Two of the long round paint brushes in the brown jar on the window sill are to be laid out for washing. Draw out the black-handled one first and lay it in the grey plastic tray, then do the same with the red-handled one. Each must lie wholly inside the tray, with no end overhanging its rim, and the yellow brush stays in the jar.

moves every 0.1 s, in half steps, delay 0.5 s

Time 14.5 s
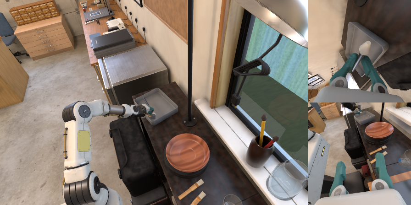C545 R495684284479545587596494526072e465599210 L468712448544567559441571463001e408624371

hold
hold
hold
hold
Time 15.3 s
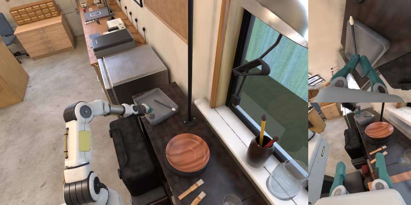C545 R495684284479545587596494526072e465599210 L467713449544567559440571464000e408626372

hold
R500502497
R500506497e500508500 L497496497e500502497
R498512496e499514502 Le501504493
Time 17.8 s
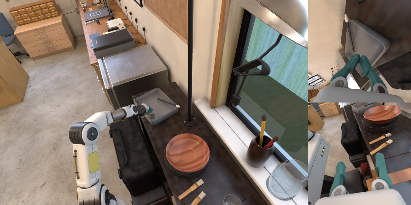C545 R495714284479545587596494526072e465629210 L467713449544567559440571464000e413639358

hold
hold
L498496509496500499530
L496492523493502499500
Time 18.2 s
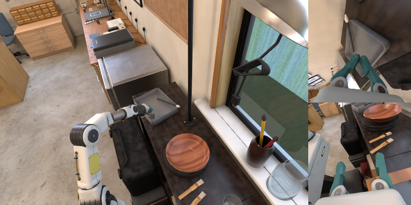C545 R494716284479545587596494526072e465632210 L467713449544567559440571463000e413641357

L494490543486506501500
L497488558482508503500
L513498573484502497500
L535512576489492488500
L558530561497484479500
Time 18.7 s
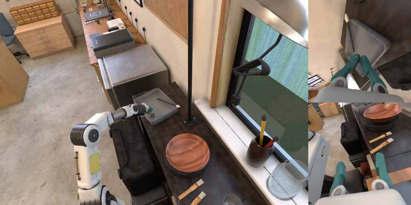C545 R494716284479545587596494526072e465632210 L467713451544568558440571462000e413641357

L572542542503478476500
R500500497 L581548523507476474500
L580548512508478473500
L575548505507480474500
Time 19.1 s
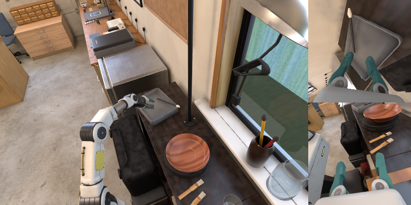C545 R494716284479545587596494526072e465632210 L468712463546574549440567456030e417650366

L565542501506484478500
L549532498506488484500
L531520498505492488500
L515510498
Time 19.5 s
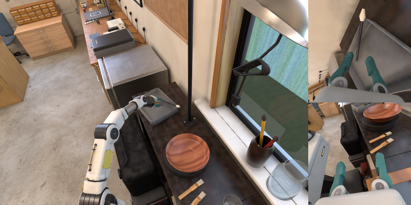C545 R495716284479545587596494526072e465632210 L483721472550566556458575449030e425663374

hold
hold
hold
hold
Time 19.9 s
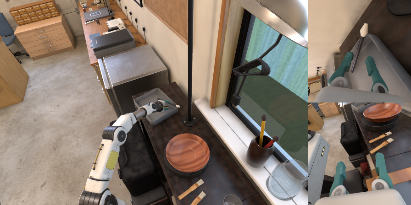C545 R495716284479545587596494526072e465632210 L495729473553557563473581449030e431671376

hold
L501496496
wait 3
L506502505503494500500
L514506512504492498500
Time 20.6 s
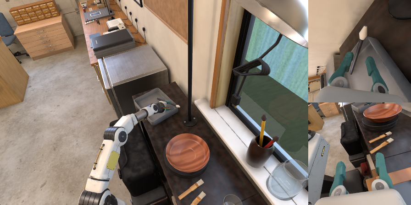C545 R495716284479545587596494526072e465632210 L496730473553556564475582449030e432673376

L520510517506492500500
L520512520504492501500
L518514521503494500500
L517512520
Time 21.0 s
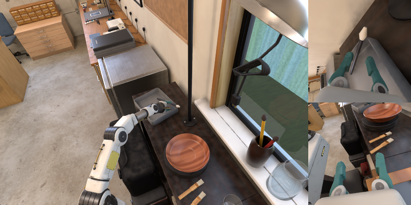C545 R495716284479545587596494526072e465632210 L496730472553556564475582449030e432673376

L513512519
L511508512
L507504504
hold
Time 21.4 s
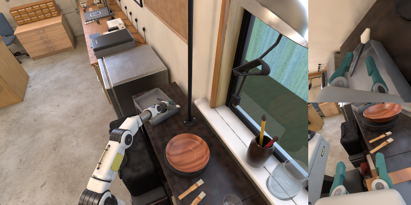C545 R495716284479545587596494526072e465632210 L499733476549554568478583450030e438679376

hold
hold
L497498497500500500470
hold
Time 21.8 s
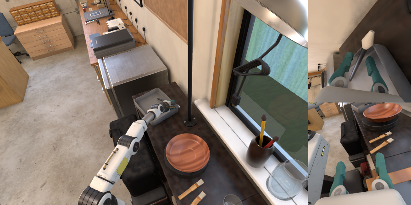C545 R495716284479545587596494526072e465632210 L502736480549554568478583449030e443694375

hold
hold
hold
hold
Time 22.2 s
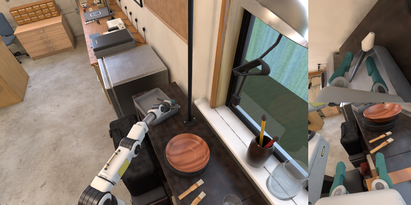C545 R495716284479545587596494526072e465632210 L503736480549554569478584450030e443697375

hold
hold
hold
hold
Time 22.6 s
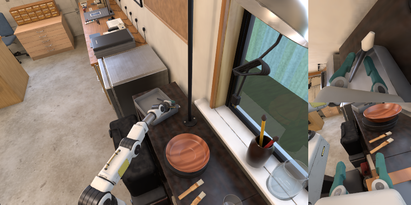C545 R495716284479545587596494526072e465632210 L503736480549554569478584450011e443697375

L494484498502500501500
L486472495499500504500
L467464495498500511500
L449470495495500517500
L436484494494500522500
L435502496492502525500
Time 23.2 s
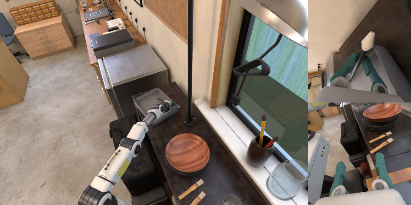C545 R495716284479545587596494526072e465632210 L503736480549554569478584450010e443697375

L442518497491502522500
L450528496493500517500
L463532497494500513500
L474532496496500510500
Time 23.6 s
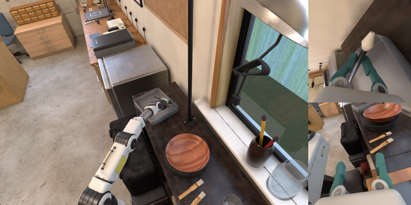C545 R495716284479545587596494526072e465632210 L496731480544559568472581448010e441685375

L487528497
L494522498
L497512497
L498504496500500500512
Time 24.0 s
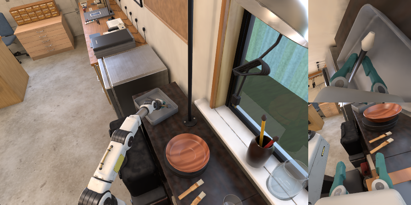C545 R495716284479545587596494526072e465632210 L486734480537567564461574445010e438680376

hold
hold
hold
hold
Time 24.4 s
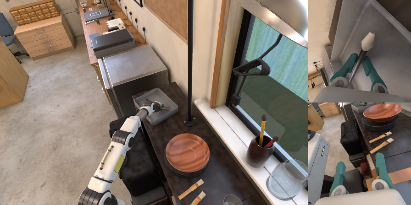C545 R495716284479545587596494526072e465632210 L482741480534570563458571444010e438683376

hold
hold
hold
R498494499 L498492499
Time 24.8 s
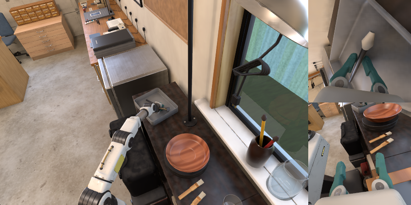C545 R495716284479545587596494526072e465632210 L482741480534570563458571444019e438683376

R498484499e500486500 L498482499e503490500
R498470496e501472498 L498468499e503472500
R498456496e500458500 L500454497e503458500
R498444496e491448511 L498442496e501450498
R498444499e491448511 L498442496e501448498
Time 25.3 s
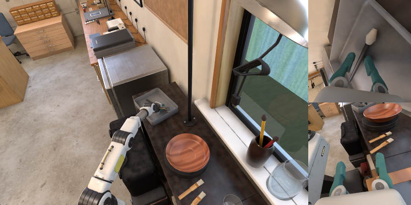C545 R495716284479545587596494526072e465632210 L482741480534570563458571444022e438683376

R498450499e497454503 L498448496e500454500
R498454499e501458498 L500454497e500460500
R498456496e503458497 L500454497e500460500
R498454496e501456498 L500454497e500458500
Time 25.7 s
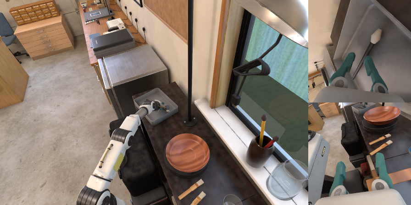C545 R495711284479545587596494526072e464627210 L482736480534570563458571444022e438678376

R498454496e501456498 L497454497e500458500
R498454499e503456500 L497452497e500458500
R498454499e503456500 L498452499e500458500
R498460499e509460492 L500458497e502460501
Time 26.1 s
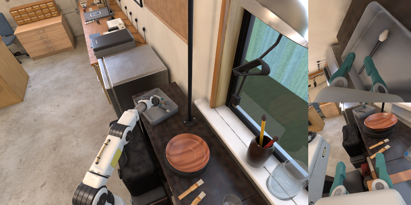C545 R495701284479545587596494526072e463617212 L482726480534570563458571444022e438668376

R498472496e517470483 L498470496e502470501
L498486496
hold
hold
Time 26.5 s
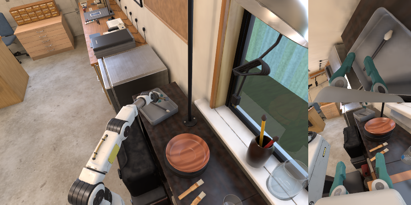C545 R495692284479545587596494526072e463608212 L482717480534570563458571444022e438659376

hold
hold
L506490487500502497500
L517486472500502494522
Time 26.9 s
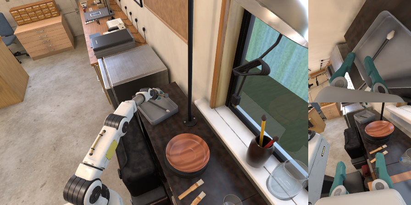C545 R494686284479545587596494526072e465602210 L482711480534570563458571444022e438653376

L528478453496504489500
L540470434493504486500
L552460410488506484500
L564452391480506483500
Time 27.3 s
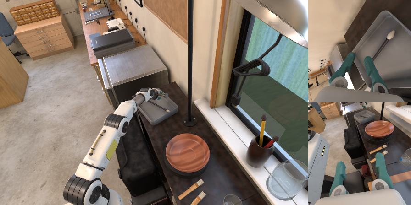C545 R494686284479545587596494526072e465602210 L482711480534570563458571444022e438653376

L570448381476506485500
L573446378474506485500
L576446375475508483500
L573448375475508480500
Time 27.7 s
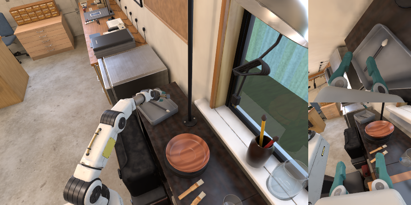C545 R495686284479545587596494526072e465602210 L488708472539569561462573443043e437642374

L577448373476508476500
L580448376477510475500e492462466
L581448377476512473500
L584450377474514469500
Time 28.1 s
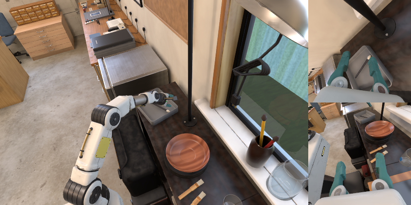C545 R494686284479545587596494526072e465602210 L501699450549571550467568435044e437626365

L586452381472514468500
L587454382471514466500
L589456384469516465500
L590458385467518465500
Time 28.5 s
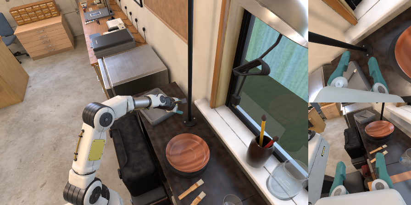C545 R494686284479545587596494526072e465602210 L516689425562570536474562426044e435616357

L593458388464520465500
L595462389462522467500
L594466393461524468500e541568536
L591470402460524473500e555570525
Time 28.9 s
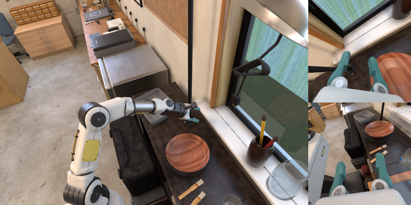C545 R495686284479545587596494526072e465602210 L533680401578560518479553418044e432614356

R498498499 L581478417463520478500e562564512
L567486436471516485500e557556502
L550492456478512489500e548542494
L534496474485510492500e539530492
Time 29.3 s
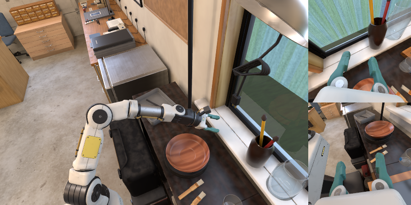C545 R495686284479545587596494526072e465602210 L552673379590543495478537410044e434622364

L516498488e522518496
hold
hold
hold
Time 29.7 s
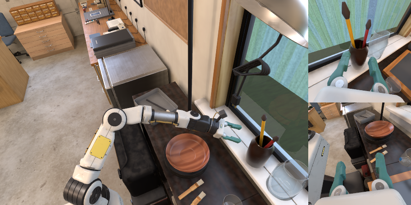C545 R495686284479545587596494526072e465602210 L568669362593527474469518407044e445634366

hold
hold
L498498499
L497498500
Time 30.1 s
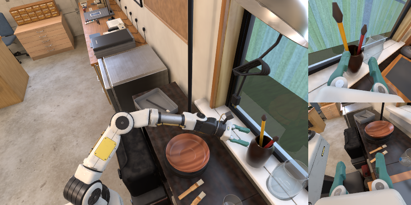C545 R495686284479545587596494526072e465602210 L573668359592522468465513407044e450637365

hold
hold
L498498499
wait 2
L502500494500492500492
L509502489500484500500
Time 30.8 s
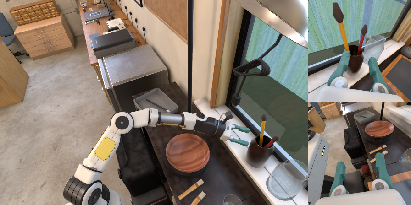C545 R495686284479545587596494526072e465602210 L573668359592522468465513407044e449637365

L517504480502472501500
L524506473502462501500
L528508471503454503500
L531508477503452503500
L537508482502454501500
L539508483503458500500
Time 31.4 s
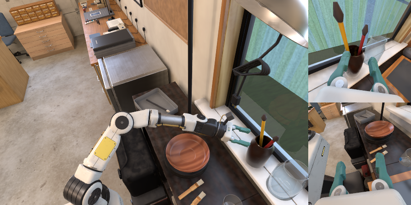C545 R495686284479545587596494526072e465602210 L574669358593522471468513406044e449638366

L536508486501470498500
L529506494501482498500
L517502499
hold
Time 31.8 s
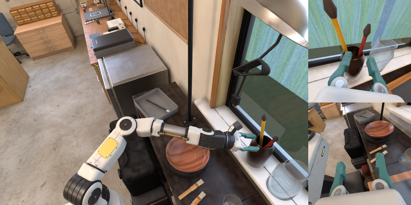C545 R495686284479545587596494526072e465602210 L580671353597524500496515401036e453654369

hold
hold
L507500501
L517502505502500501500
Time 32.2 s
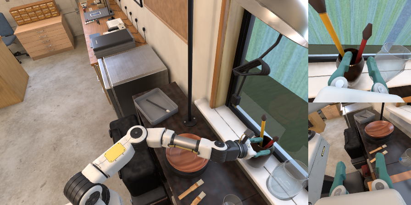C545 R495686284479545587596494526072e465602210 L588673351595524521517515403036e462660361

L523504507
L522504506
L511500502
L503498500
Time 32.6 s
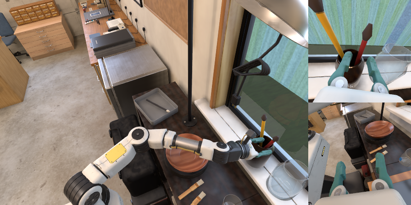C545 R495686284479545587596494526072e465602210 L588673351595524522518516403036e463660360

hold
L497498500500500500464
L497498500
hold
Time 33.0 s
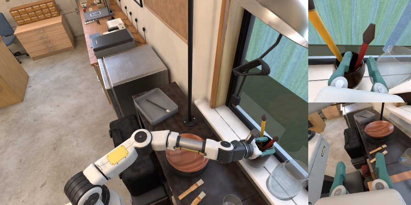C545 R495686284479545587596494526072e465602210 L593674352594525522518516403036e467660356

hold
hold
hold
hold
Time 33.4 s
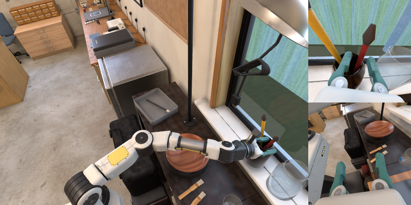C545 R495686284479545587596494526072e465602210 L594674352594525522518516403036e467660356

hold
hold
L498496499500498500534
L498494499
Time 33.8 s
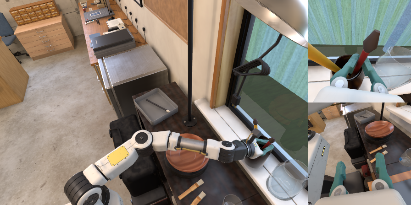C545 R495686284479545587596494526072e465602210 L594674352595524522518516403002e467660356

L498490496
L497488497
L497486497
L498490499
L498494499
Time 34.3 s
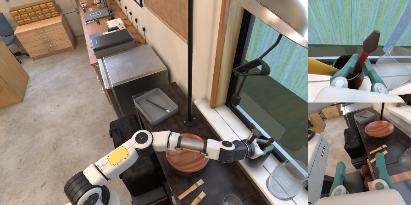C545 R495686284479545587596494526072e465602210 L594674352594525522519516403001e467660355

L497496500
hold
hold
hold
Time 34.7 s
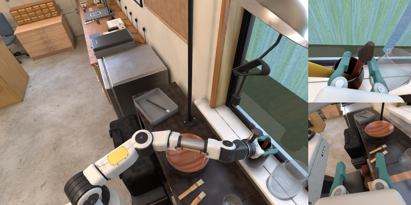C545 R495686284479545587596494526072e465602210 L594672352594524522519516403040e467659355

L490496499e498510506
L481494497498498496500e490514515
L474494496498496493500
L473492495497494492500
L474492496497494492500
L479492497
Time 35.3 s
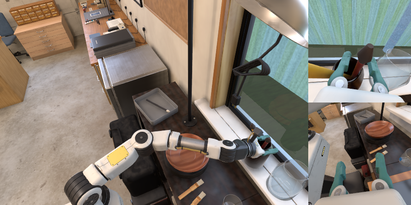C545 R495686284479545587596494526072e465602210 L594672352594525522519516403040e468658355

L486494498498498496500
hold
hold
hold
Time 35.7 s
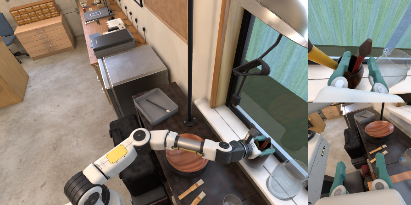C545 R495686284479545587596494526072e465602210 L590671351595522524521515403040e465661359

L497498500500500500460
hold
hold
hold
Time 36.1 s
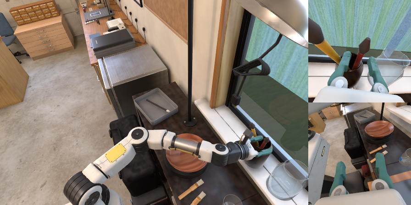C545 R495686284479545587596494526072e465602210 L587670351595519526524512404040e463662361

hold
hold
hold
hold
hold
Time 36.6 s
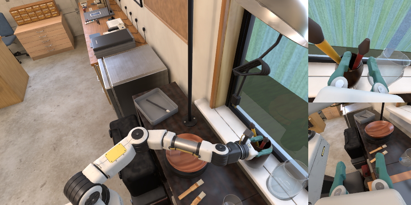C545 R495686284479545587596494526072e465602210 L587670351595519526524512404039e463662361

hold
L497484497
L497468495
L497444492
L496424489e505466491
L495408488
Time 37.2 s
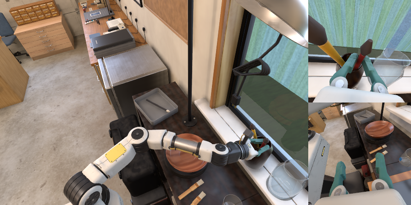C545 R495686284479545587596494526072e465602210 L587670351595519526524512404010e463662361

L495400485
L496394486
L495390485e507450474
L493386483e508454470
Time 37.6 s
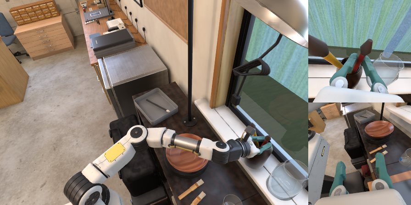C545 R495686284479545587596494526072e465602210 L587665350595519526524512404010e463658361

L486386480e505452470
L460390467503502503500e486446485
L426406457508504507500e464446508
L390446462511504512500e436454537
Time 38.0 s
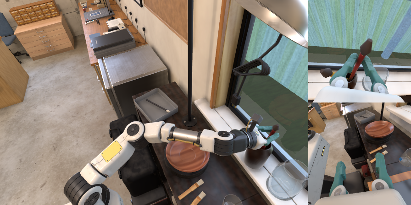C545 R495686284479545587596494526072e465602210 L586643347595519526524512404010e463648358

L365488477514506518500e412466558
L359526503515504519500e397484569
L364550527517504520500e394500566
L373564545516502522500e391512561
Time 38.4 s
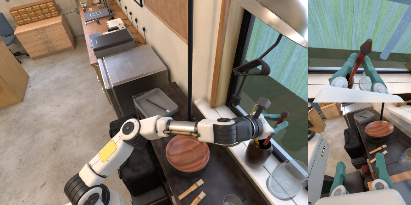C545 R495686284479545587596494526072e465602210 L582621342595520525523513404010e463638353

L379572559517502523500e387522553
L387574568518500521500e388532543
L393578576517500520500
L396580585517498520500
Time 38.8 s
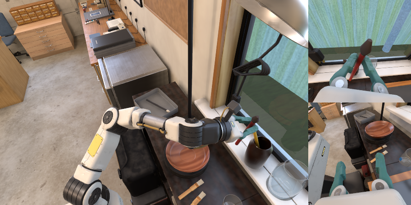C545 R494686284479545587596494526072e465602210 L556620339593527524518525405010e446631363

L402580590517498520500
L408578592516498522500e392548501
L411580598516498522500e397550492
L416580602516496522500e405544483
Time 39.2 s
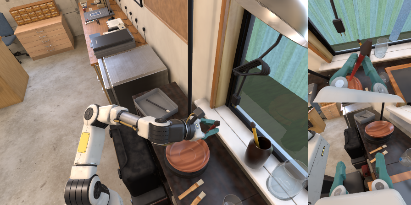C545 R495686284479545587596494526072e465602210 L532634351589536527512539409010e424635374

L420578603516496522500e409510468
L426576603516498522500e418422433
L430574601516498522500e452340400
L430574607514496523500e504320392
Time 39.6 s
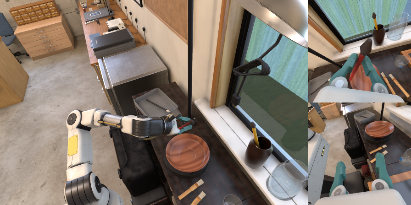C545 R495686284479545587596494526072e465602210 L516648366584543532507549413010e401643377

L432574611513496525500e550362419
L435574616514494526500e574408456
L438572619514494526500e580448488
L441570619513494527500e586472509
